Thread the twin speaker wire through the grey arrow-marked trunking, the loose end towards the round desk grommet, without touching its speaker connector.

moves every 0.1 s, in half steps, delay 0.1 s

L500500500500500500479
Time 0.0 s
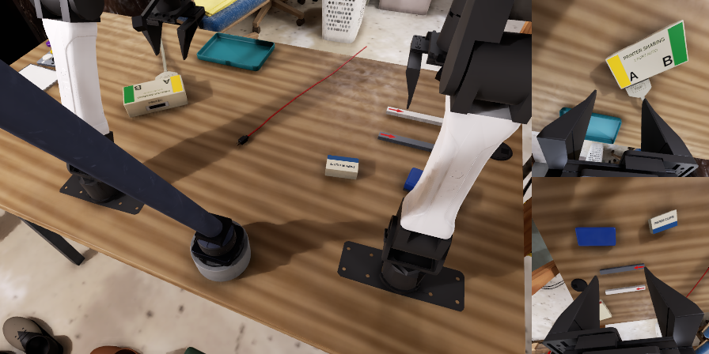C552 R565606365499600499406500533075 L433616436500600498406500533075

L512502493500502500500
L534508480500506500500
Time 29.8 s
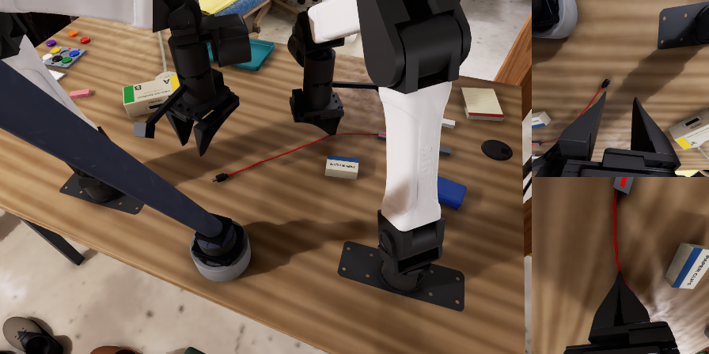C552 R527641390501600499511499401000 L457619360500600499419501559045

R549500511499538502500
R553500503499538502500
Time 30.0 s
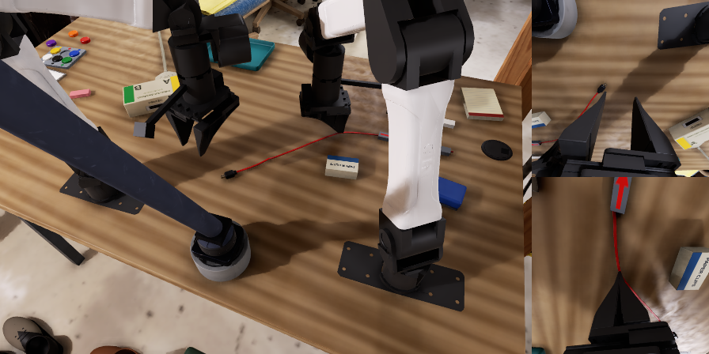C552 R533641392501600499496499400000 L457619360500600499419501559045

R556502498500538500500
R555502494501538498500
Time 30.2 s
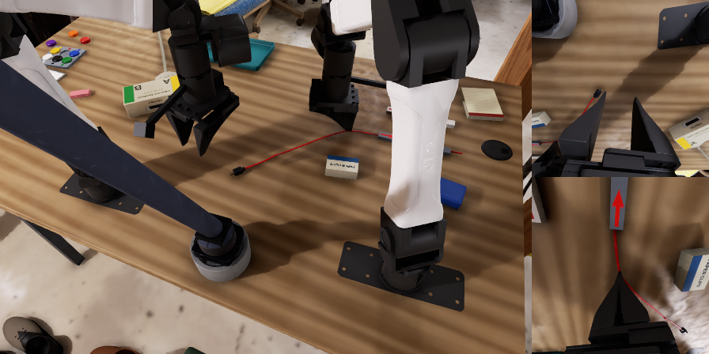C552 R539641392500600499483499401000 L457619360500600498419501559045

R551504488498532499500
R543502486498524499500
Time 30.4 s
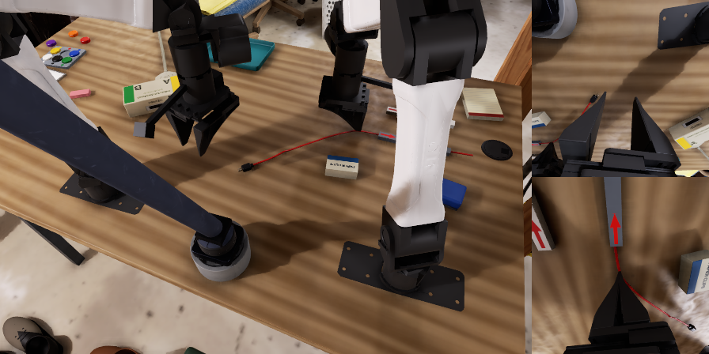C552 R544641392500600499471499404000 L457619360500600499419501559045

R530500489500516500500
R514498493
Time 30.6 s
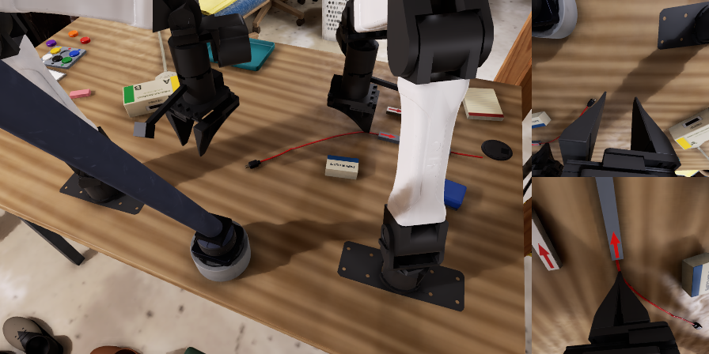C552 R548641390500600498464499407000 L457619360500600499419501559045

hold
hold
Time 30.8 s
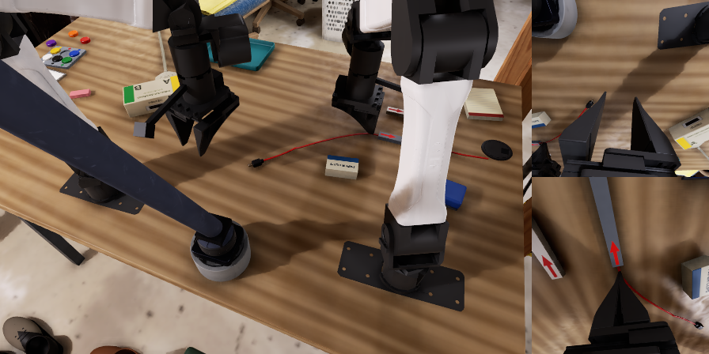C552 R549641390500600498463498407000 L457619360500600498419501559045

R502496501502502501524
hold
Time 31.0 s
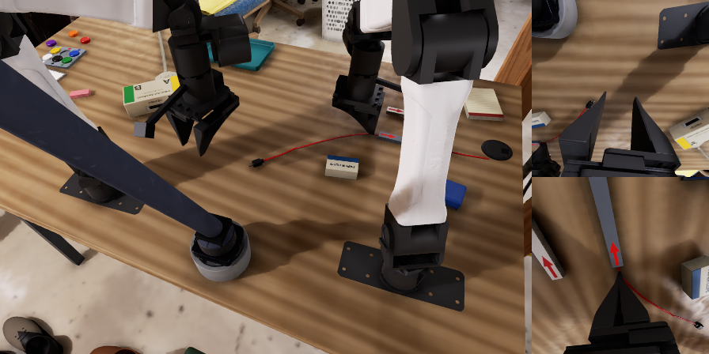C552 R549641390500600498463498407000 L457619360500600499419501559045

hold
hold
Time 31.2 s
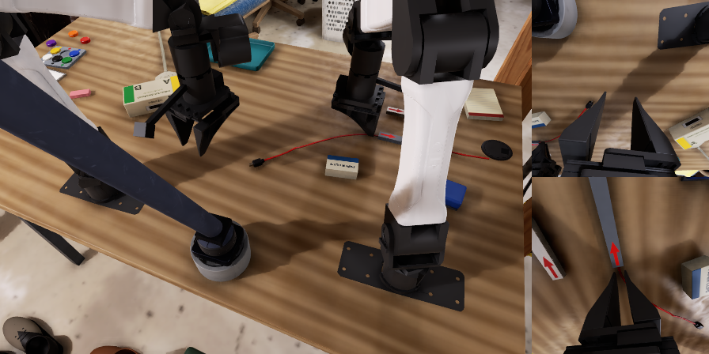C552 R549641390500600498463498407024 L457619360500600499419501559045

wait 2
R501492502502502501536
R499484504
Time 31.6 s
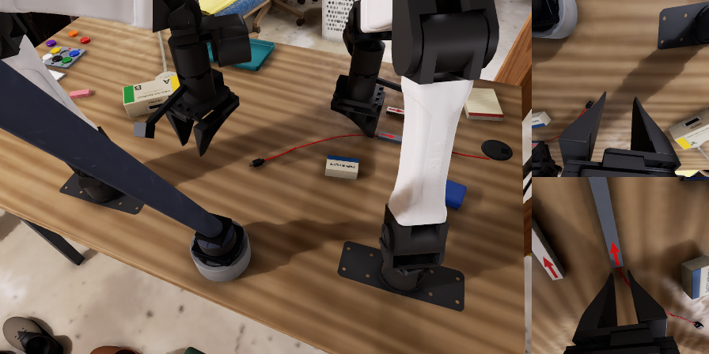C552 R549641390500600498463498407024 L457619360500600499419501559045

R496458507
R491430512
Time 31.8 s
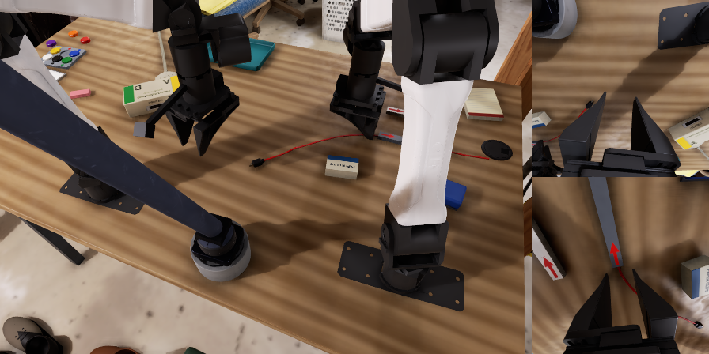C552 R548640390500600498463498407059 L457619360500600498419501559045

R477408517
R463402515
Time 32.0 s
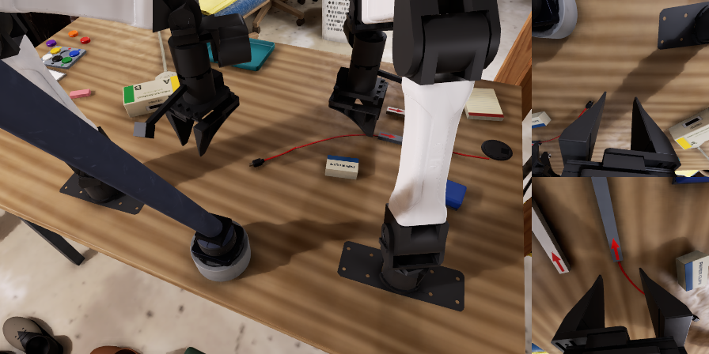C552 R548633391500600498462498408060 L457619360500600499419501559045

R460414512
R466436510
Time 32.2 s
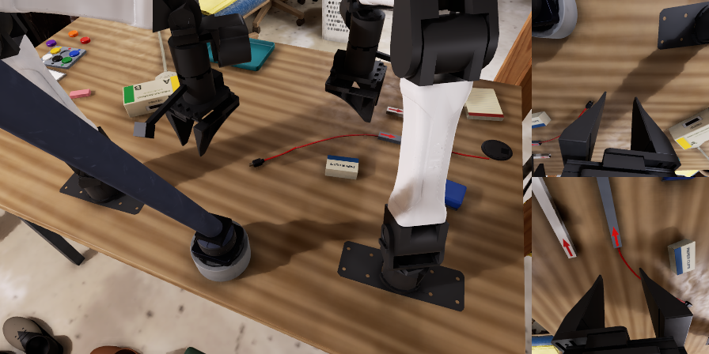C552 R544623393500600499462499408060 L457619360500600499419501559045

R480468505
hold
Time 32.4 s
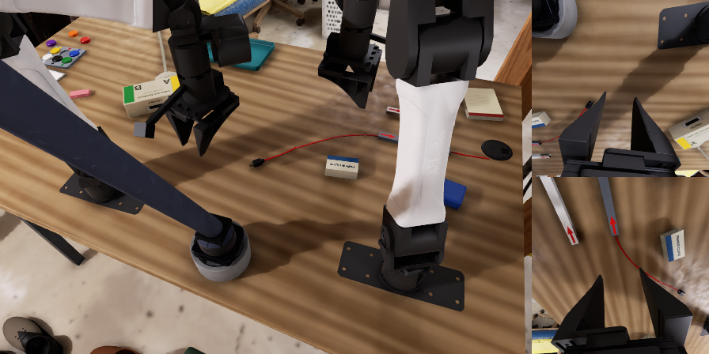C552 R541618394500600500462500407060 L457619360500600498419501559045

hold
hold
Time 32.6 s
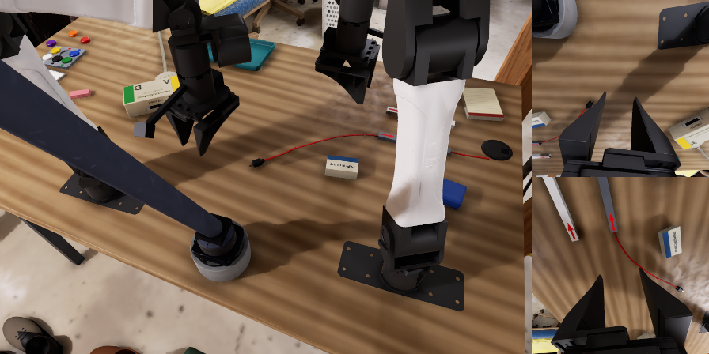C552 R540617394500600499462499408060 L457619360500600499419501559045

hold
hold
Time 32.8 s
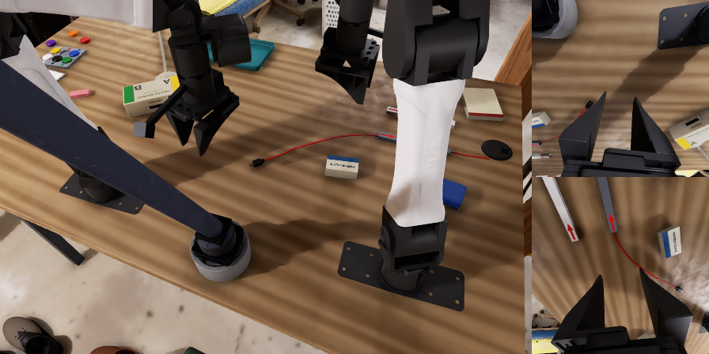C552 R540617394500600500462500408060 L457619360500600499419501559045

hold
hold
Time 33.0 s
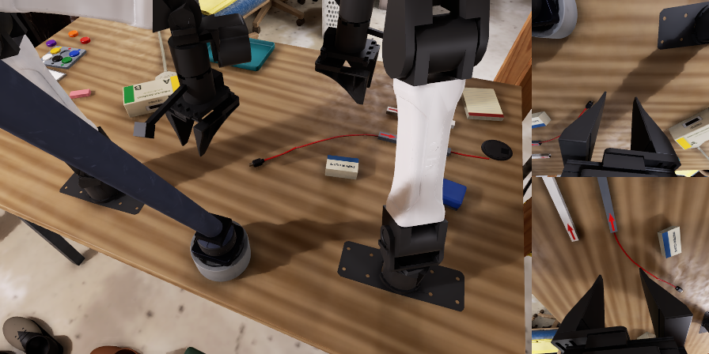C552 R540617394500600500462500408060 L457619360500600498419501559045

hold
hold
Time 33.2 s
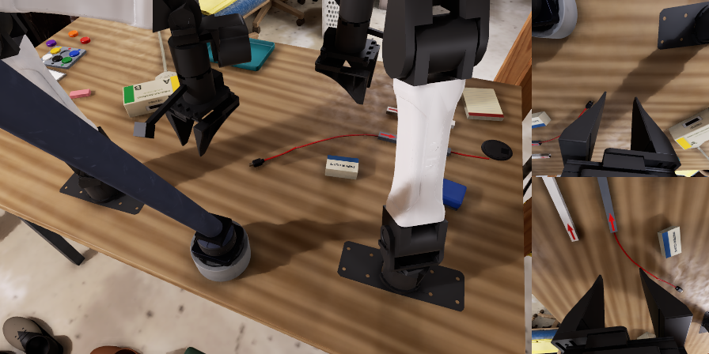C552 R540617394500600500462500408060 L457619360500600498419501559045

hold
hold
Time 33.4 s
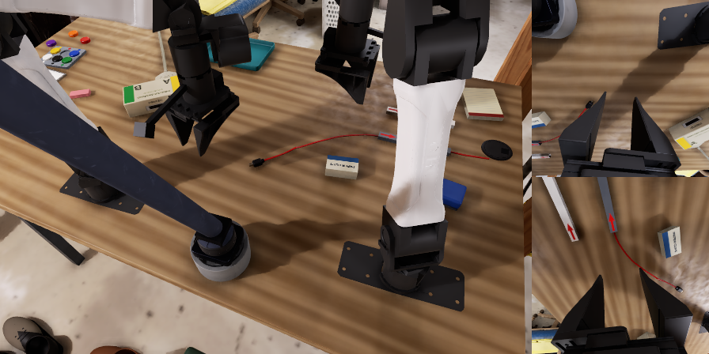C552 R540617394500600500462500408060 L457619360500600498419501559045

done
